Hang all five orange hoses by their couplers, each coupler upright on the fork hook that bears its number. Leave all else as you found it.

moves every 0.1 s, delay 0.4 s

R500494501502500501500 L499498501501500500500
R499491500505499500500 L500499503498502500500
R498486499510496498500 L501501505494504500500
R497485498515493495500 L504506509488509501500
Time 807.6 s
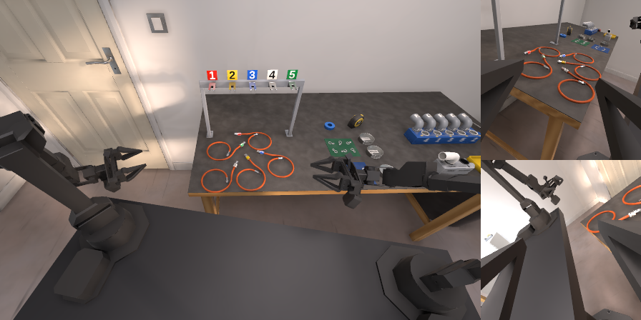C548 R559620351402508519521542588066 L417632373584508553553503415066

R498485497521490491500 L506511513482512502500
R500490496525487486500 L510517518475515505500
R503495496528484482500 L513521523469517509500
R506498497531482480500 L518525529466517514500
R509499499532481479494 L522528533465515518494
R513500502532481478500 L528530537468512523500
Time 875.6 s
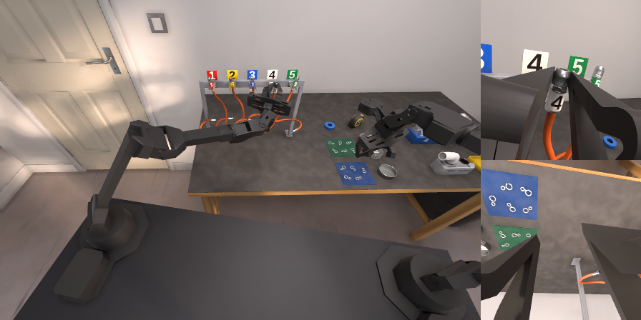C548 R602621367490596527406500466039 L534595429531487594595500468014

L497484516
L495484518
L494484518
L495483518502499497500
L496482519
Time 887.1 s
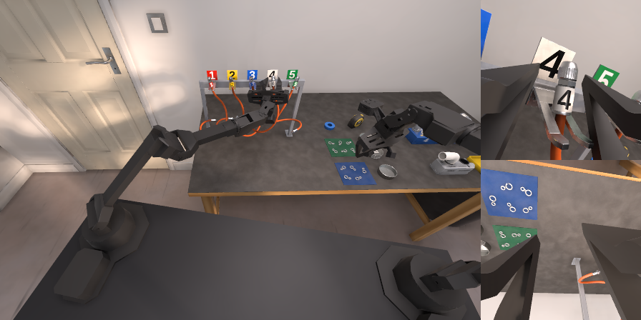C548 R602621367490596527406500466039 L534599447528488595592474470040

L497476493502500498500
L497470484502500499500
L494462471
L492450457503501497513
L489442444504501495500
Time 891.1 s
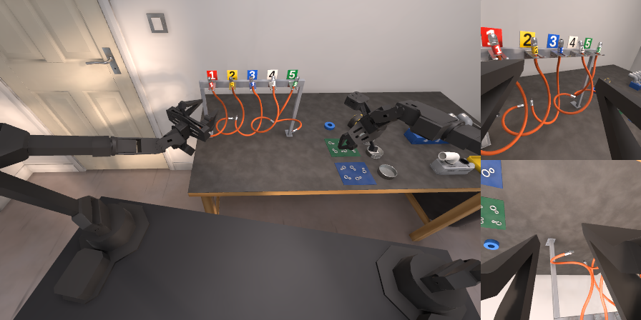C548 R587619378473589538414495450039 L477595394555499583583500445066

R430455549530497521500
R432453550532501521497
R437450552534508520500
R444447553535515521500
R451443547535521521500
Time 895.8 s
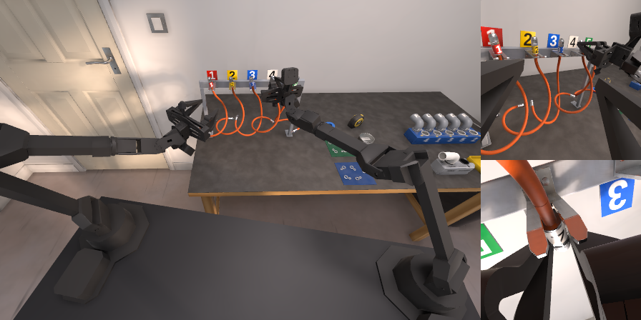C548 R536595445475488596404492474013 L477595394555500584584501445066

R502483495509488500500
R502487496508489500500
R502490496507490500500
R502492497505493500500
hold
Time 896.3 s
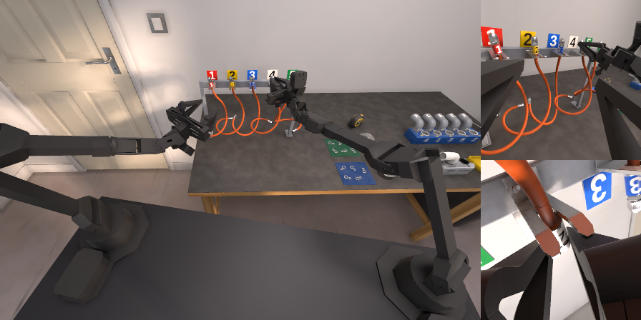C548 R536594444459480589411490456013 L477595394555500584584501445066

hold
hold
hold
hold
hold
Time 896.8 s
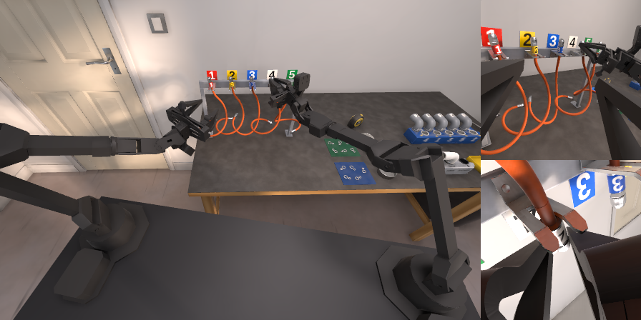C548 R534594443448474581417493445013 L477595394555500584584501445066

hold
hold
R505492502501500501519
hold
hold
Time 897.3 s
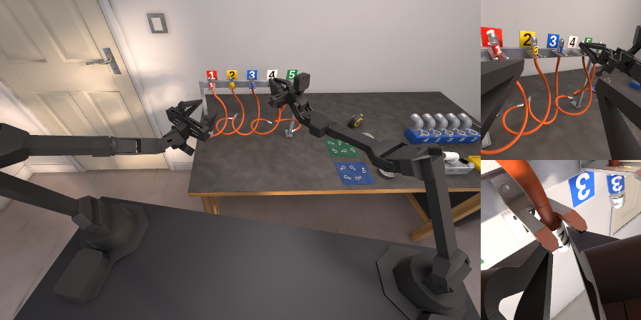C548 R534594443448474581417493444013 L477595394555500584584501445066

hold
hold
hold
hold
hold
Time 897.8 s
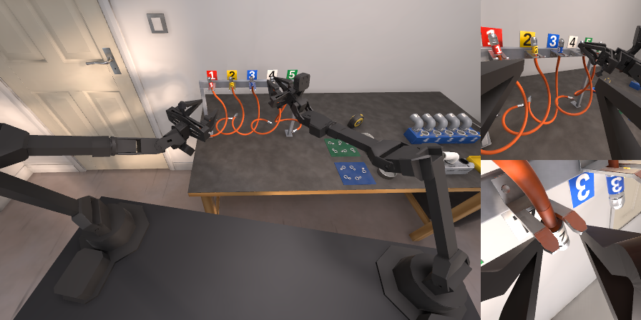C548 R534594442447474581417494444032 L477595394555500584584501445066

R504478492502500502500
R503467481504499502500
R510458469
R517446456506499503504
R525443443506500503500
R531452436505500503504
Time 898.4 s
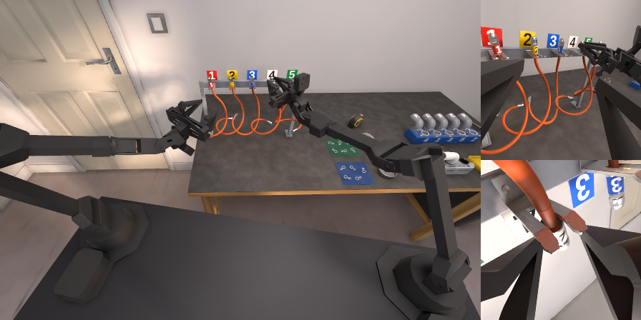C548 R534594442447474581417494444032 L477595394555500584584501445066

R533462436
R531468441
R526472452
R520475463
R512477475
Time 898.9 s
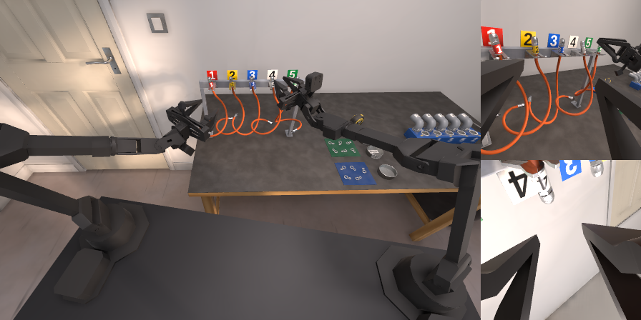C548 R541588428447475581417494444040 L477595394555500584584501445066

R507479484
hold
hold
hold
hold
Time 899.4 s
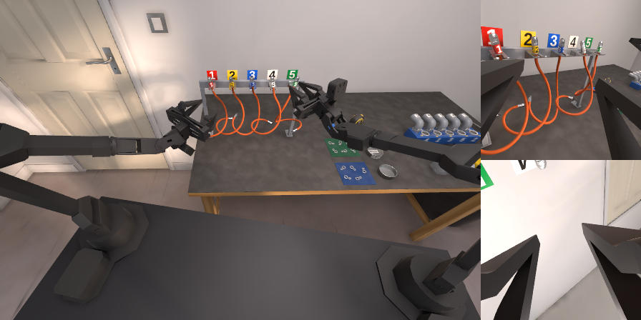C548 R551585413447475581417494444040 L477595394555500584584501445066

hold
hold
hold
hold
hold
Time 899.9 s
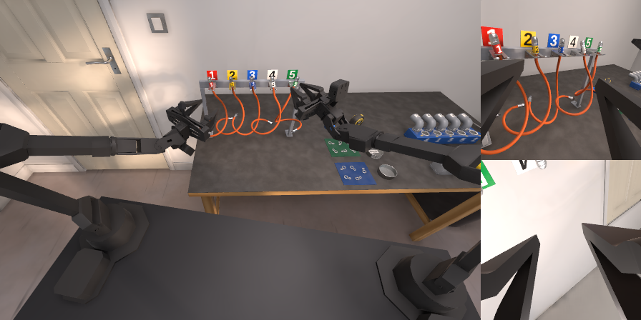C548 R551585412447475581417494444040 L477595394555500584584501445066

hold
hold
hold
hold
hold
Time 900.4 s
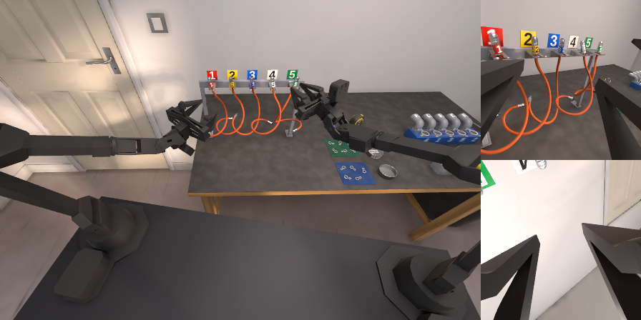C548 R551585412447475581417494444040 L477595394555500584584501445066

done
